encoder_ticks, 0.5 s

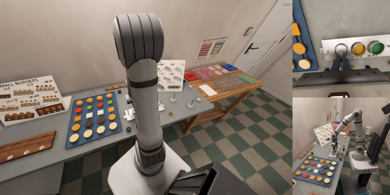R joints 27 12 136 0 32 -3, 371 -157 100, 0 0 -100, -40 -92 0, 9. Torso joints 540. Base. Head -43 47. Camera -19 96 691, 50 -47 -73, -68 -73 0
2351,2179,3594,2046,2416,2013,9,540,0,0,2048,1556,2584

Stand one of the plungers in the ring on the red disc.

2352,2180,3595,2047,2415,2011,24,539,0,0,2048,1557,2584
